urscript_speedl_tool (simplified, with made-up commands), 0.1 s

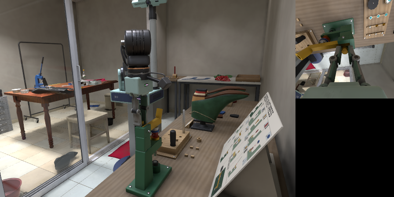R -27 191 559, 0 100 0, -59 0 -80, 18. Base. Camera 420, -1 22 98, 100 3 0

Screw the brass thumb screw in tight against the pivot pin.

speedl(in_tool([0.000, 0.000, 0.000, 0.01, 0.01, 1.63]), a=5)
rq_move(223)
set_base([0.000, 0.000, 0.00])
